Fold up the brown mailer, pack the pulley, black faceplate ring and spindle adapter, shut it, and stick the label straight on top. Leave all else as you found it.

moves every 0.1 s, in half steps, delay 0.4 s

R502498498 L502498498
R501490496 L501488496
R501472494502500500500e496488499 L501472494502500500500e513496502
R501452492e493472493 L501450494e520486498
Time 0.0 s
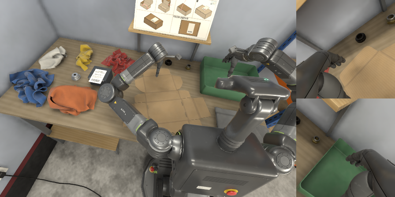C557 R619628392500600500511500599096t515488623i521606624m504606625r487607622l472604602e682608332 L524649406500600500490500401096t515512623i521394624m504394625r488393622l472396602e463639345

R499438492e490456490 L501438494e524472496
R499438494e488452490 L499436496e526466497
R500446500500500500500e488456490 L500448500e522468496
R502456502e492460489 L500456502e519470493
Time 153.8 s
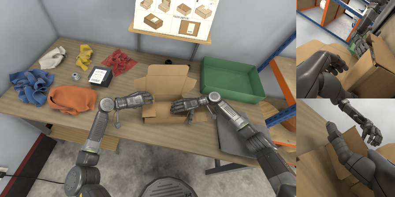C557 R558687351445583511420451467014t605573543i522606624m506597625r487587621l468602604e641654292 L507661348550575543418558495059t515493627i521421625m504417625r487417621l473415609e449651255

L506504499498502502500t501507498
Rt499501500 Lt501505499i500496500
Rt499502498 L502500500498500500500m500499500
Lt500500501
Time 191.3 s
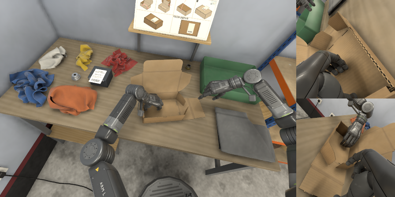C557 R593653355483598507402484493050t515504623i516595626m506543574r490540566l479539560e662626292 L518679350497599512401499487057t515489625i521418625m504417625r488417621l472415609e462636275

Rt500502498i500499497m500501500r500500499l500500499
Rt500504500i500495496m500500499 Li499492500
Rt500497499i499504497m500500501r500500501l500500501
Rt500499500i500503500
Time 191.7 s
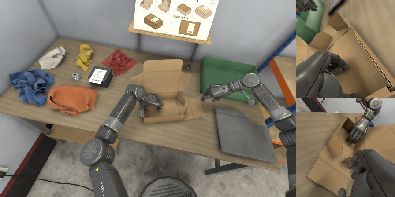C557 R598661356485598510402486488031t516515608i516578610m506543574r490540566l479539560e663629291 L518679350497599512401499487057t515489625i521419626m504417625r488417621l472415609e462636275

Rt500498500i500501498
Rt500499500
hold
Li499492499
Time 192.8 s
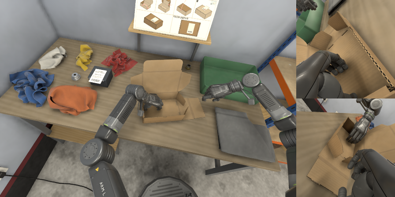C557 R598661356485598510402486488028t516517607i516576608m506544574r490540566l478539560e663629291 L518679350497599512401498487057t515489625i521418625m504417625r488417621l472415609e462636275

Ri503495503m499502507r498501507l499501506
Ri504511502m499503507r498502507l499501506
Ri503511503m500503507r499502507l499501506
Ri503511502m500504507r500503507l499502506
Ri502511501m500504507r500503507l499503506 Li499492501
Ri501511500m500505507r500504507l499503506
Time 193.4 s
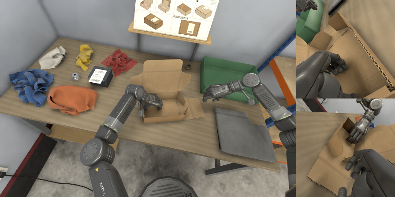C557 R598661356485598510402486488026t516517607i519572611m505545581r489541573l478540566e663629291 L518679350497599512401498487057t515489625i521418625m504417625r488417621l472415609e462636275

Ri501511500m500505507r500504507l500504506
Ri500511499m499506507r500505507l500504506
Ri501511499m499506507r500505507l500504506 Li499491500
Ri501512498m500507506r500506507l499505505
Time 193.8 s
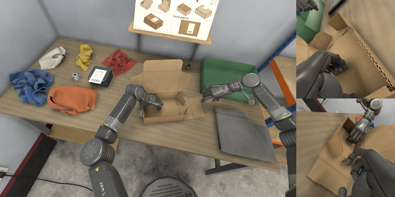C557 R598661356485598510402486488036t516517607i523587614m505549589r488544582l477542573e663629291 L518679350497599512401499487057t515489625i521418626m504417625r488417621l472415609e462636275

Ri501511497m500507506r500506506l500505505
R500502500i500511497m500508506r500507506l500506505
R498508500498502498500i500508498m500508505r500507506l500506505 Li499491499
R498514502498504498500i500505499m500509505r499508506l499506505
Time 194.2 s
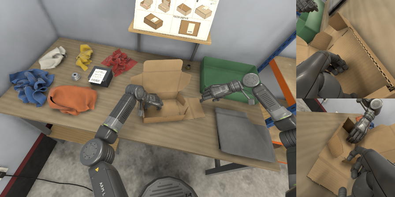C557 R598661356485598510402486488047t516517607i524601613m505556598r488549591l477546581e663629291 L518679350497599512401499487057t515489625i521418626m504417625r488417621l472415609e462636275

R498516502498504498500i500504500m500509505r499508505l499507504
R498516500498504498500i500504500m500509504r499508505l499507504
R498516500496504499500m500510504r500509504l499507504
R498514500i500504500m500510503r500509504l499508503
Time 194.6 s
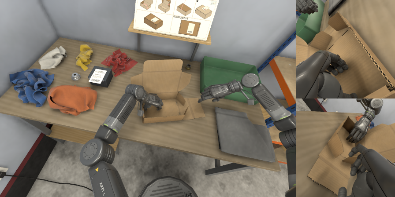C557 R598662356485598509402486489058t516517607i524614610m505566605r488558598l476554587e663629291 L517679350497599512401499487057t515489625i521418626m504417625r488417621l472415609e462636275

R498514502497502496500i501504499m500510503r500510503l499508503
R498514502497504496500i501504499m500511502r499510503l499508502
R498514502i501504499m500511502r499510502l499508502
R498516500498504498500m500511501r499510502l499509501
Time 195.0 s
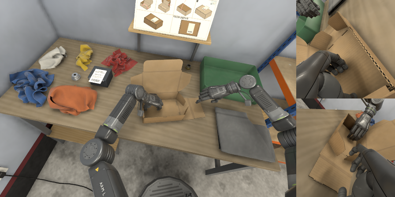C557 R597665356486599507401487492066t516517607i524618610m505577611r488568605l475562593e663630291 L517679350497599512401498487057t515489625i521417625m504417625r488417621l472415609e462636275

R498516500498502498500i500503499m500511500r499511501l499509501
R498516500496504499500i500503499m500512500r500511501l498509501
R498514500496504499500i500503499m500512499r500511500l498509500
R498514500497504496500i500503499m500511499r499511500l498509500 Li500492501
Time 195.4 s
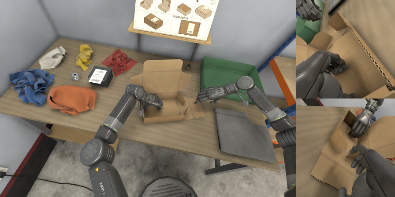C557 R597668357488599506401489494075t516517607i525624609m505591614r487581608l474572596e662631291 L517679350497599512401498487057t515489625i521417625m504417625r488417621l472415609e462636275

R498514500497502496500i500503499m500509499r499511499l498509499
R500516502498502498500i500503499m500507500r499510499l498508499
R500516502498504498500i500503499m500505500r500508500l499507499
R498516500498504498500i500503499m500504501r500506500l499505500
